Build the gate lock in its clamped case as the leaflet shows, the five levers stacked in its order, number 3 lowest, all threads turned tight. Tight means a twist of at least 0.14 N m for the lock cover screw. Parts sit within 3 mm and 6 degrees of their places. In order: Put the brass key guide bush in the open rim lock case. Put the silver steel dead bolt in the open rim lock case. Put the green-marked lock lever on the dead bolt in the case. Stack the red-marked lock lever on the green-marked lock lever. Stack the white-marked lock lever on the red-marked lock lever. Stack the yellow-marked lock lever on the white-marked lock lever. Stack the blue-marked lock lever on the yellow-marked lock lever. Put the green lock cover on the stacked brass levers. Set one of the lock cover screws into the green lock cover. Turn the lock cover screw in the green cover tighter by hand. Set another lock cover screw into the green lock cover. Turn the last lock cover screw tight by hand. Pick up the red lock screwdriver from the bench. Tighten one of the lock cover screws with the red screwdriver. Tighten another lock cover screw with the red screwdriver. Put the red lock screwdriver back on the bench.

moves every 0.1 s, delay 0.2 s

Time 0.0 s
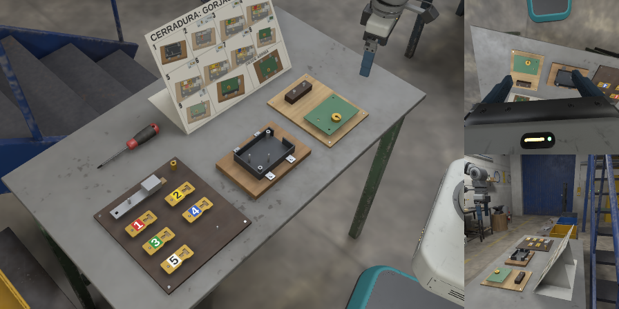C552 R577699476499600500453500412110e640608414

hold
B503500504
B510500515
B520501531
R497501500 B530501548
B538501563
B543502576
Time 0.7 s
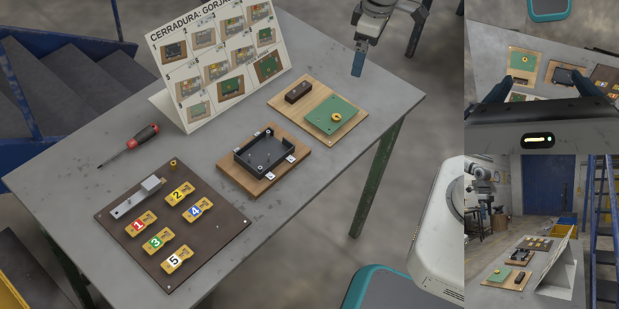C552 R567698475499600500457500410110e632608416

B546503588
R499500499 B547505593
B545505591
B539506583
B532508566
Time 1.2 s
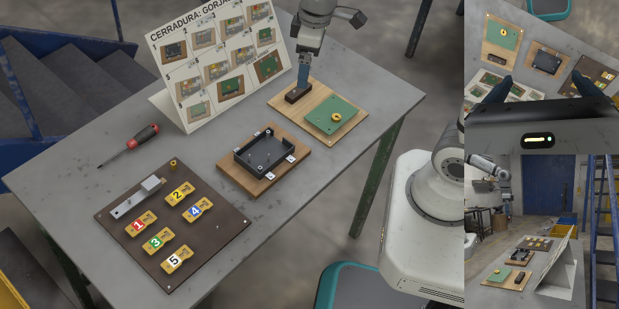C552 R532699464500600500477500403110e609608421

B522509546
B511511519
R502499501
R504498501
hold
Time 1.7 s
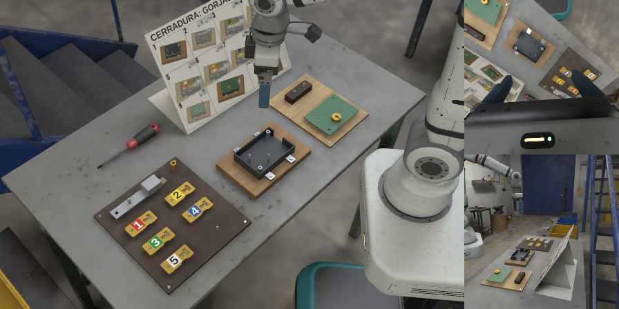C552 R517699454500600500491500400110e598608421

hold
R496503501500504500460 B500500500
R494507501500508500460
R489512501500513500460
R484516502500517500460
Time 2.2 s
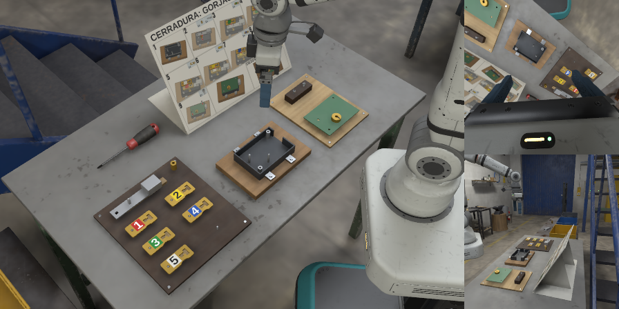C552 R516700454499600500486500401103e597608422

R483518502500519500460
R484518502500519500460
R484517502500520500460
R483517503500520500465
R483517503500519501500
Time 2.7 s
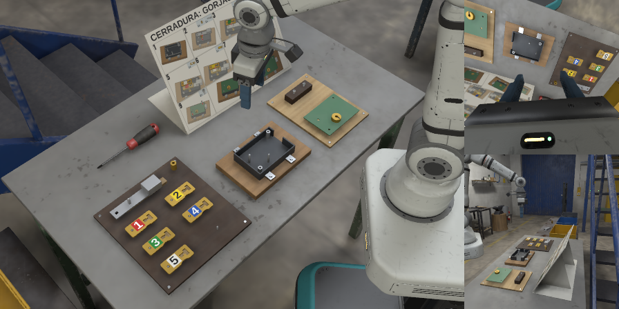C552 R507709455500600500454500411058e586609426

R483518502500519501500
R484518501500519500500
R483517502500519500500
R483517502500520500500
R484518502500520500500
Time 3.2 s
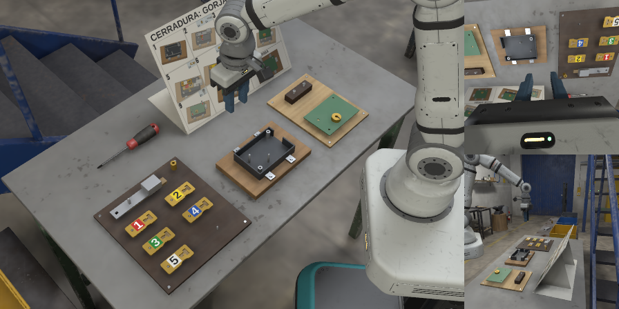C552 R498718456500600500426500433032e575613430

R484518502500519500500
R483518503500519501500
R483517503501519501500
R483517502501519500500
R483517502500520500500
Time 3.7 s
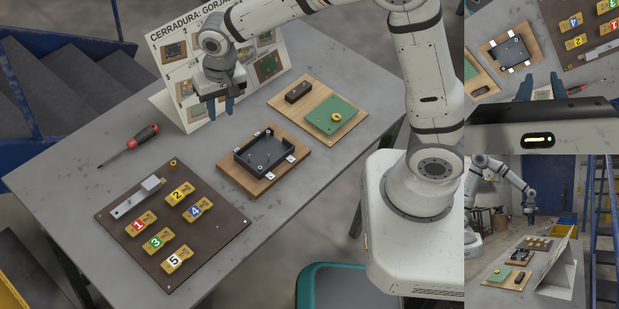C552 R489728458500600500407500464032e563617433

R483518502500520500500
R484518502500519500500
R484517502500519501500
R483517502500519501500
R484517502500519500500
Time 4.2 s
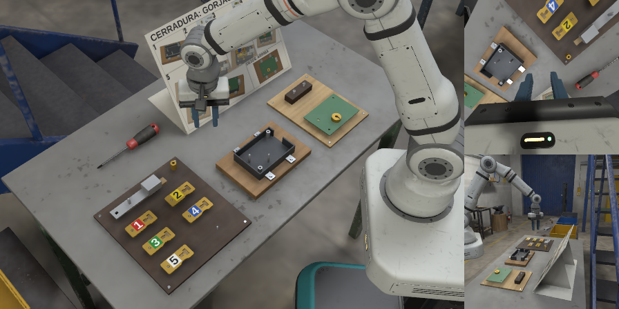C552 R481737459500600500400500499032e552623436

R483518502500519500500
R483518502500520500500
R483518503500520501500
R484518503501519501500
R484519502501519500500
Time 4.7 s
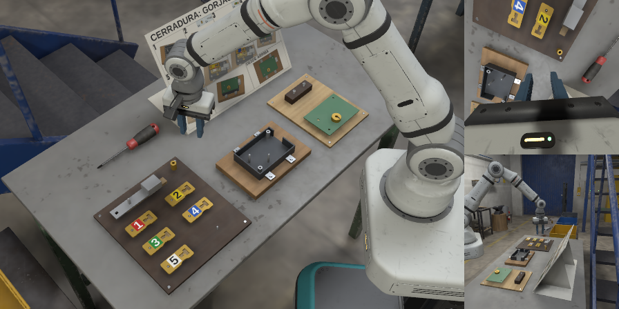C552 R472747460500600499406500534032e542631438

R483521502500519500500
R483523502500519500500
R485524502500518500500
R488521501500515501500
R491516501500511501500
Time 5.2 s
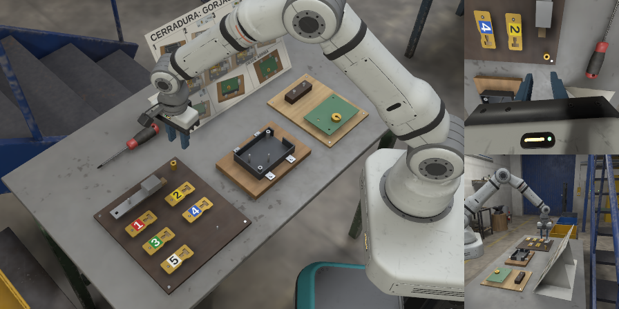C552 R463758461501600500423501564032e532641441

R495508501500506501500
R498503500500502500500
R500500500
hold
R500501500
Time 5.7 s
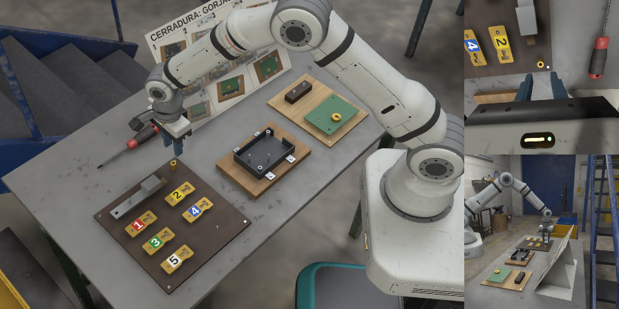C552 R460763461500600500431501572032e529644441

R500507499
R499515497
R498524496
R497528496
R498526497
R499519499
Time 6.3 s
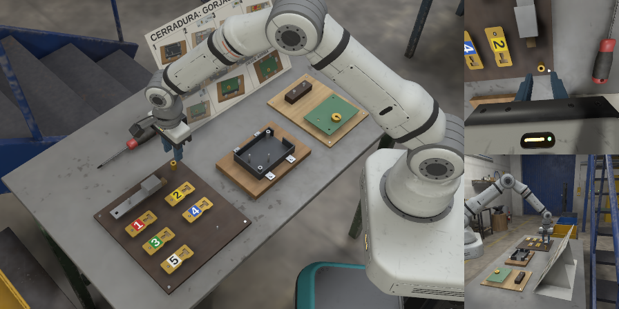C552 R460771460500600500430501572032e525650442

R500511500
R500505500
R500502500
hold
hold
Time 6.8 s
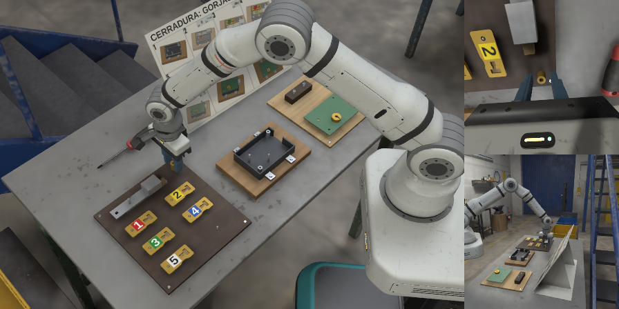C552 R459778460500600500430501572032e523653442

R500500500501500500468
hold
R501500500500500500500
hold
hold
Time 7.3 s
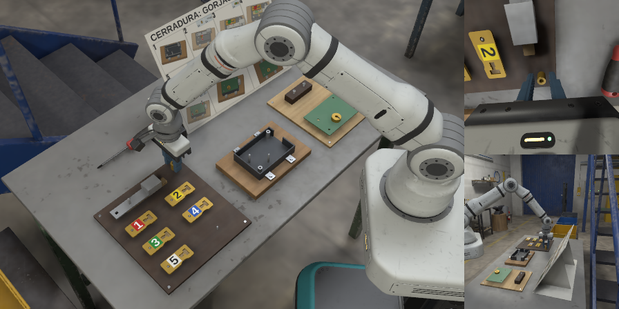C552 R459778460500600500430500572018e523653442

R500499500
hold
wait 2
R500496500
R501490500
R505478500
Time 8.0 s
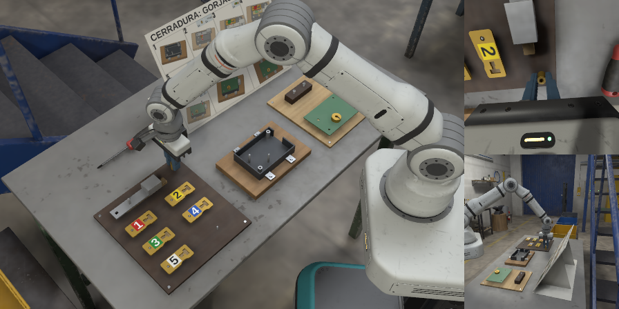C552 R459778460500600500430500572014e523653442

R511467500
R523461501
R535463501
R546475501
R552487501
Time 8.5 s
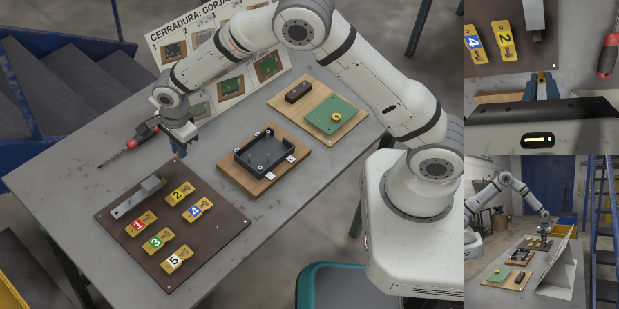C552 R468762460500600500430500572014e534639440

R555496502
R556499502
R557500502
R556501502
R555505502
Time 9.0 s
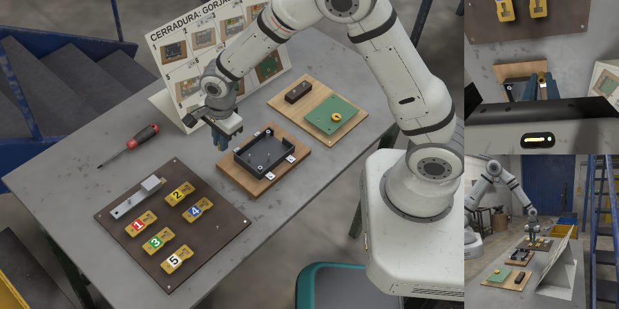C552 R497759461500600500431500572014e550626440

R552508502
R542508501
R530507501
R516504500
hold
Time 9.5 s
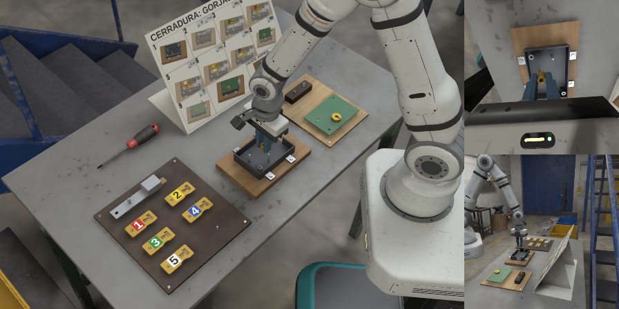C552 R521762462500600500431500572014e560621442

R500500500
hold
R500501501
R500506502500499500500
R499511504
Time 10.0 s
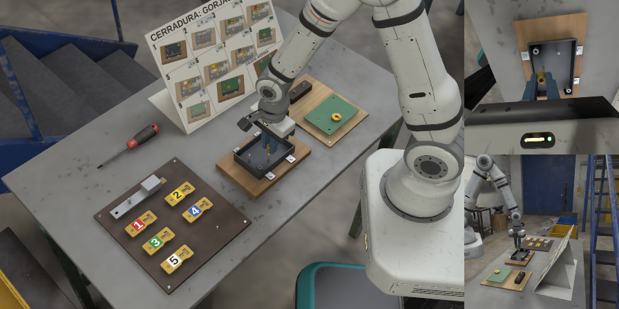C552 R522763462500600500431500572014e560621442

R499511503500499500500
R499509502
R500511500
R500514500
R500515500
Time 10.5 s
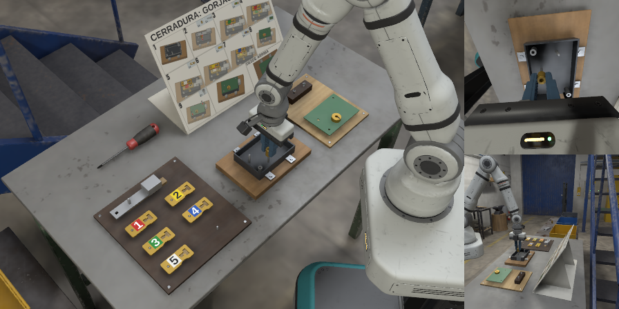C552 R522768463500600500430500571014e555624445

R500514500
R500510500500500501500
R500505500
hold
hold
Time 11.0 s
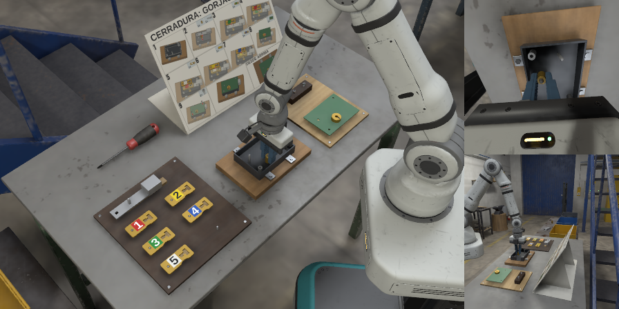C552 R522774463500600500429500571014e551628448

R500500500500500500510
R500500500500500500506
hold
hold
hold
hold
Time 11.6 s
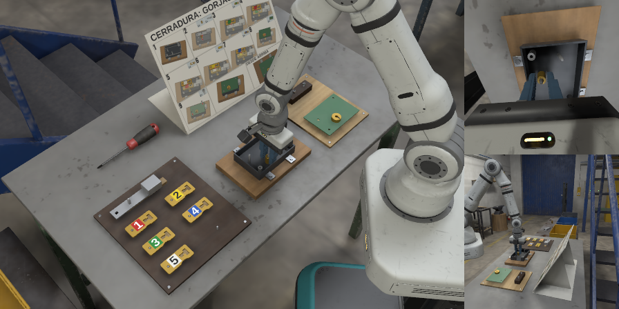C552 R522774463500600500429500571020e550628448

R500496500
R500492500
R500487500
R498484499500500500522
R484483495
R468484490
R455489485
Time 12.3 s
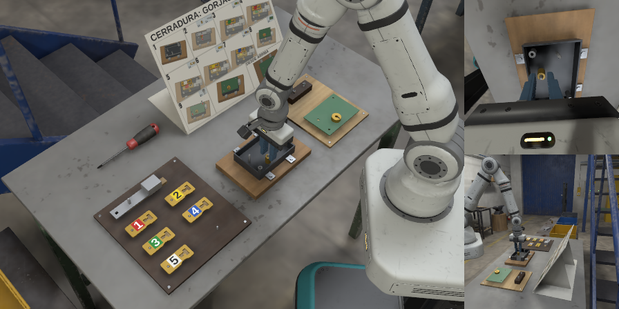C552 R521769463500600500430500571022e555624444

R449495483
R447498483
R446500483
R446500482
R447500482500501500500
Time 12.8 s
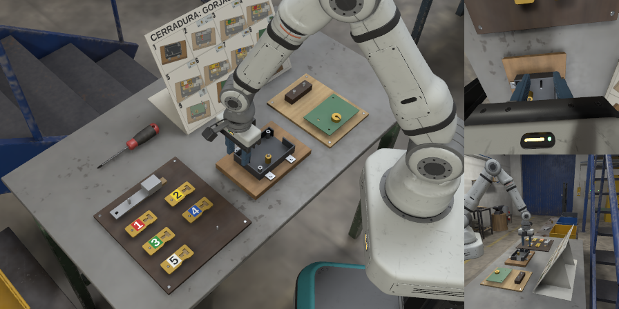C552 R496765455500600500429500571042e544629438

R447499482
R446500483
R446500483
R447501483
R447503483
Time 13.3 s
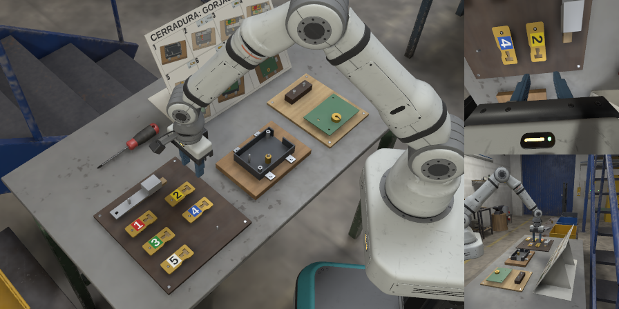C552 R468765445501600500430500571042e531641433

R449505483
R459505486
R471505490
R485502496
R495501499
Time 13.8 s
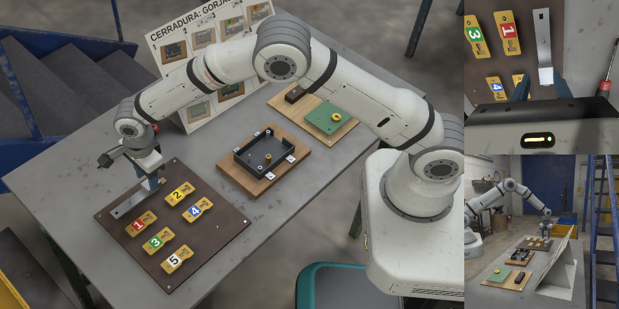C552 R443767437501600500430500571042e519656428

hold
hold
R500508500
R501518499500499501500
R501522499
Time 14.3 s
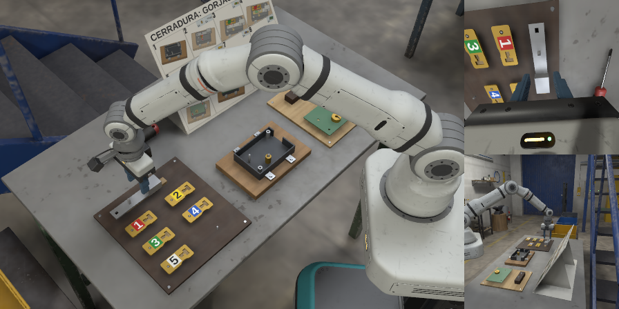C552 R441768436500600500430500571042e518658428

R501519499
R500514500
R500511500
R500507500
R500503500
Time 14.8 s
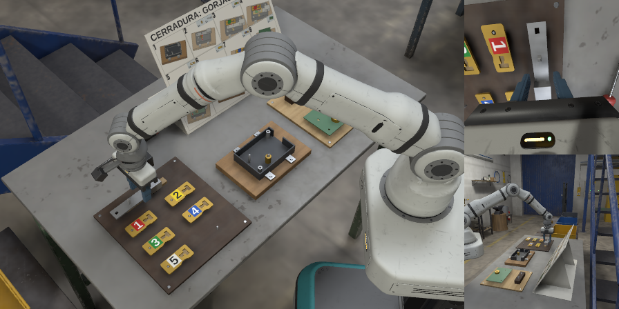C552 R441777436500600500429500571042e515662428

hold
hold
R501500500500500500460
R501500500500500500460
R500499500500500500460
R500499500500500500461
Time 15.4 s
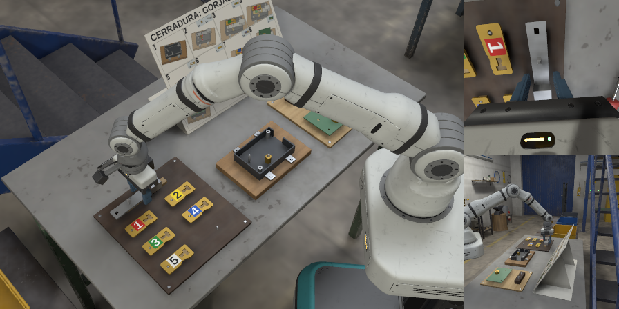C552 R441779436499600500429500571039e515663428

hold
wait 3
R500496500
R502490501
R507477503
R515467507
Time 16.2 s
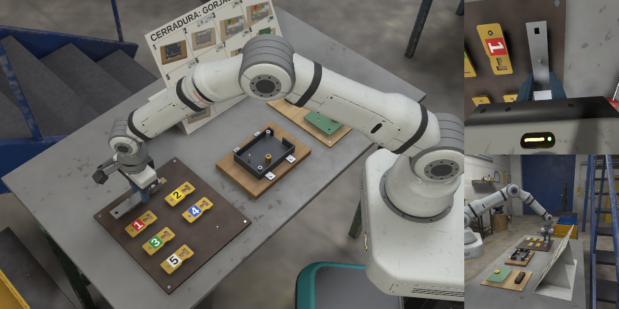C552 R441777436500600500429500571028e515662429

R528464514
R539470519
R547481523
R550492524
R552498525
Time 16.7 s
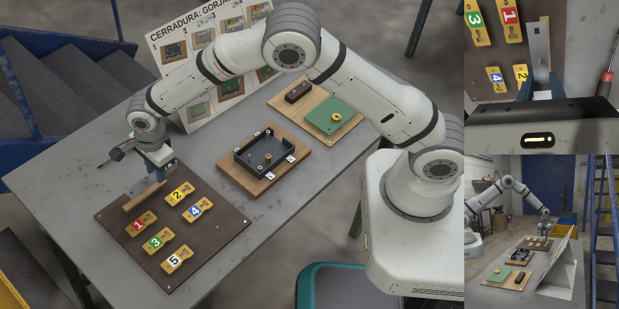C552 R456763444499600500429499571028e528644432

R552499525
R552498525
R552498525
R552499525
R552499525
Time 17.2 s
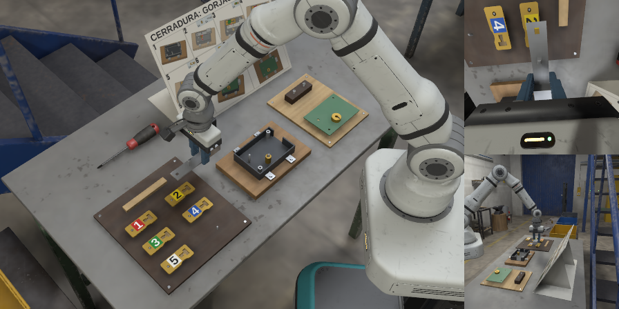C552 R483763457499600500429499571028e541632439

R552499524
R551501524
R550504524
R548506524
R539507519
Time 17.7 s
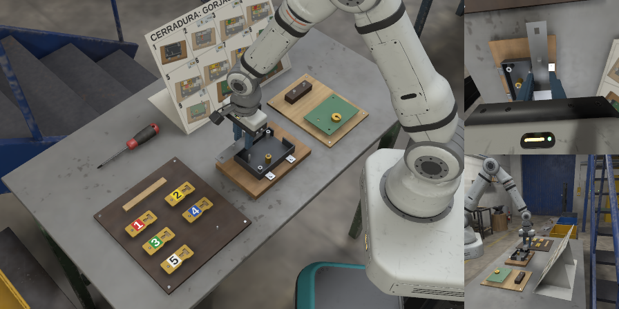C552 R510764470499600500429499571028e554625447

R528507513
R514504507
R505501502
hold
hold
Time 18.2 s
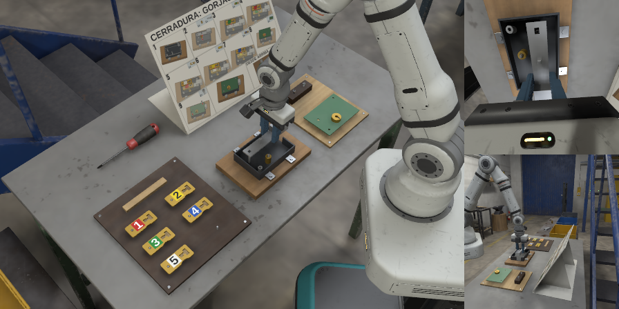C552 R523767476499600500429499571028e558625452

R500502501
R500505502
R500507501
R500507500
R501510500
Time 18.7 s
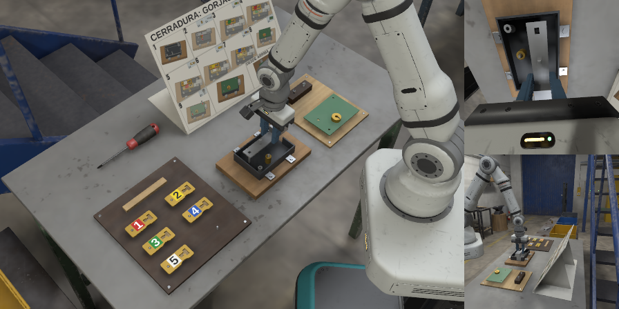C552 R523769477499600500429499571028e557626453

R500513501500500500500
R500514500
R500513500
R500509500
R500504500
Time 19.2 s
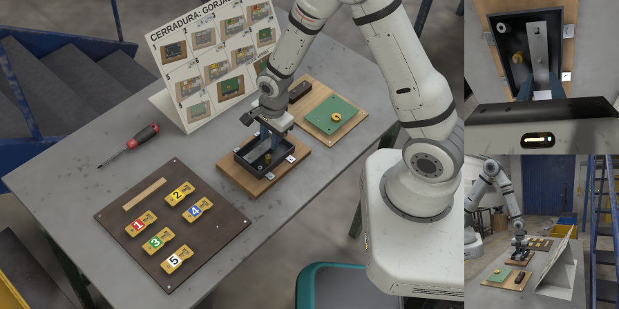C552 R523776476499600500429499571028e552630456

R500500500
hold
hold
R500500500500500500510
R500500500500500500505
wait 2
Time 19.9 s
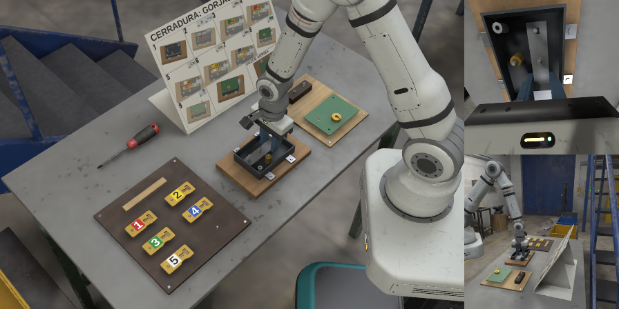C552 R523777476499600500429499571030e551631457

hold
hold
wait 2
R501494500
R501488500
R500480500
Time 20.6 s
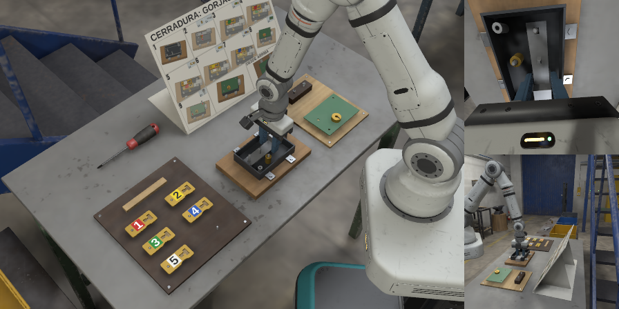C552 R523777476499600500429500571033e552631457

R498477498500500500515
R486480486
R474486473
R466493464
R464497462
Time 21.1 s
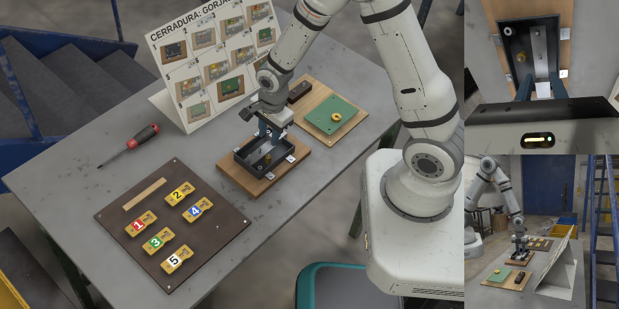C552 R520767473499600500429499571041e555625449

R464499462
R464500462
R464500462
R464500462
R464500462500501500500
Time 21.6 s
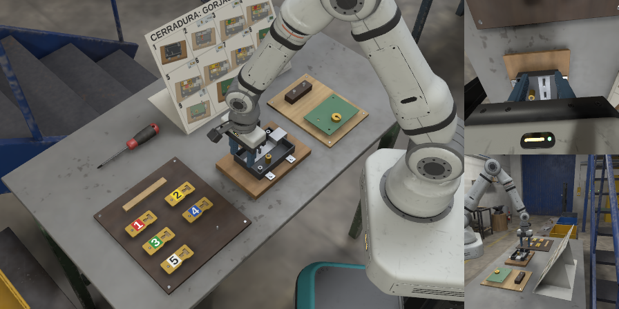C552 R501766453500600500429499571048e546628437

R464500462
R464500462
R464499462
R464499462
R464500462
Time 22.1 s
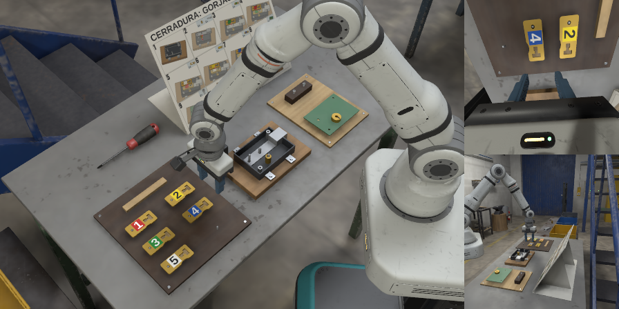C552 R482766432500600501430500571048e537633425

R464501462
R464503463
R464505463
R466508464
R473508471
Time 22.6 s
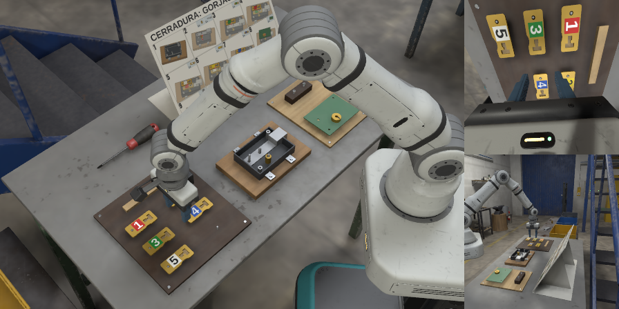C552 R463767412500600500430500571048e527643415

R481508480
R490504490
hold
hold
R501500500500501500500
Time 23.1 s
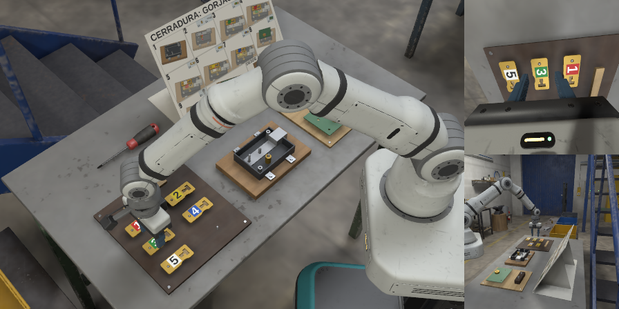C552 R452770401500600500430500571048e522650410

hold
R500500500
R500501500
R502509500
R503517499500499501500
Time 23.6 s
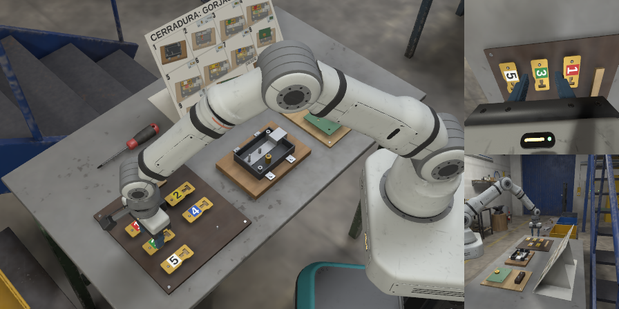C552 R452771401500600500430500572048e522651410

R502518499
R501513499
R501508500
R500504500
hold
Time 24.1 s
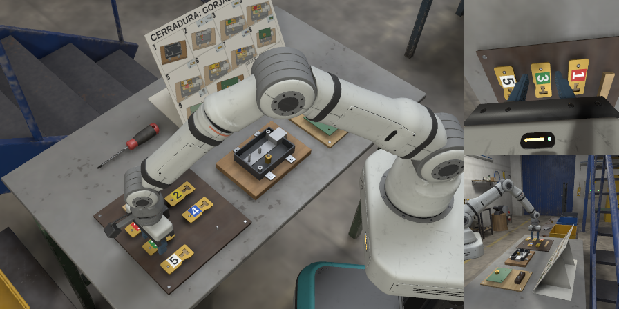C552 R453778401499600500430499571048e520654409

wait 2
R500499500500500500460
R500500500500500500460
R500500500500500500460
hold
R500499500500500500462
hold
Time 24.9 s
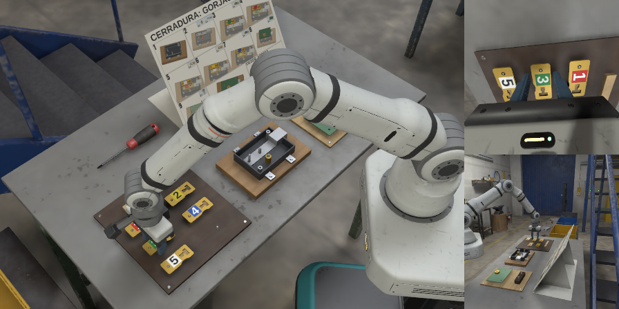C552 R453778401499600500430499571034e520654409

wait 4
R501498500
R501495500
R500491500
R501486501
R506478506
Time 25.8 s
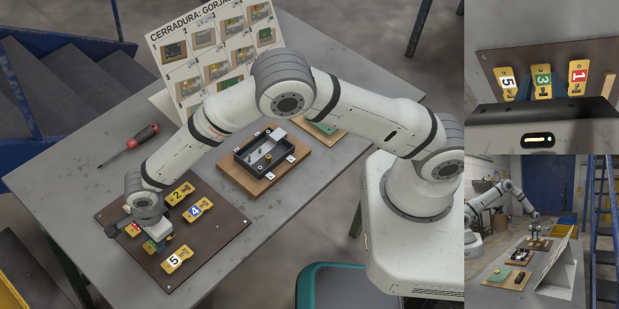C552 R453777401499600500430499571033e520653409

R513471514
R522471524
R530477532
R535487537
R537494539500500499500
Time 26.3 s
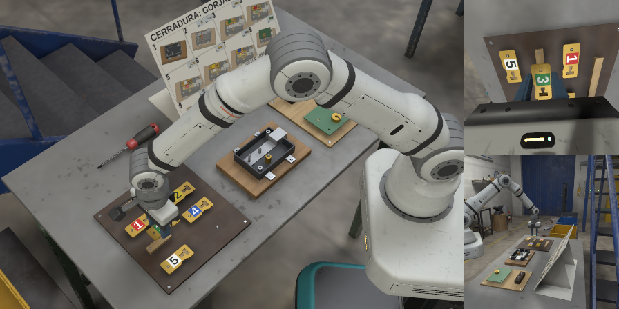C552 R459765408499600500430499571033e529641414

R537499540
R536500540
R536500540
R537499539
R537499539
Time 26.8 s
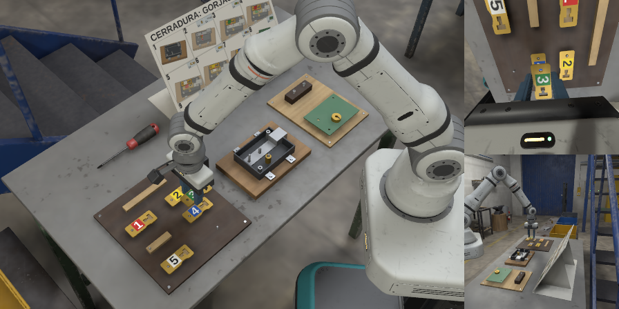C552 R478763429499600500430500571033e539631426

R537500539
R537501540
R537502540
R536504539
R534507537
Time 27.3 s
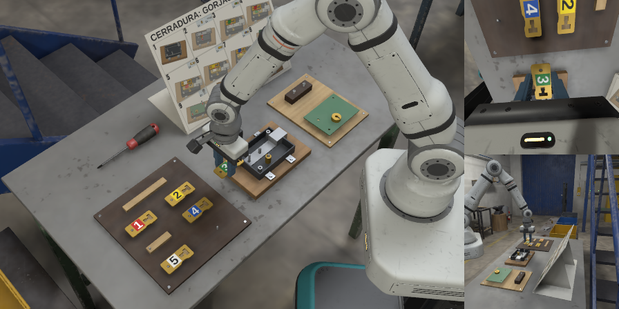C552 R498763450499600500430500571033e549626437

R527508530
R520507521
R510504511
hold
R500500500
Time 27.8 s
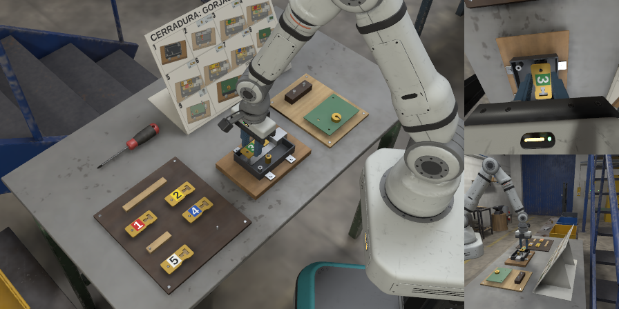C552 R512766465500600500430500571033e553626445

hold
R500501500
R500503499
R499506499
R499507499
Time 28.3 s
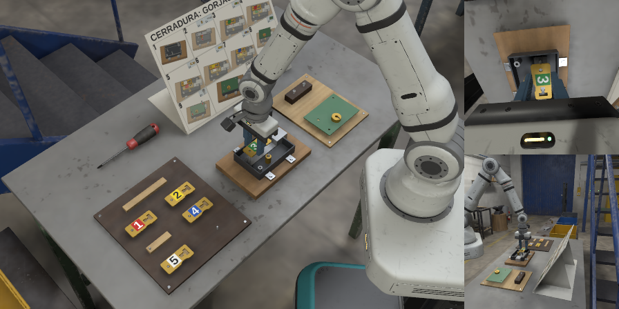C552 R512767466500600500430500571033e552626446

R500508500
R500510500
R500512500
R500512500
R500511500
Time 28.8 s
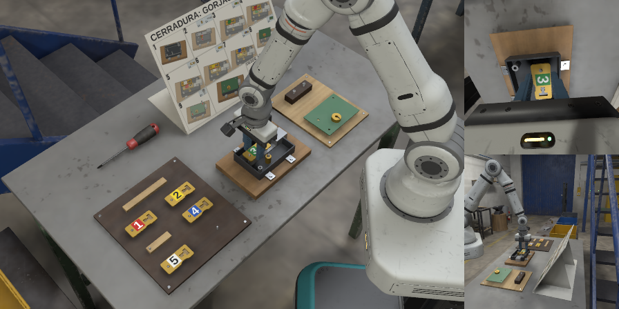C552 R512772465500600500430500571033e548629447

R500508500
R500505500
hold
R500500500
hold
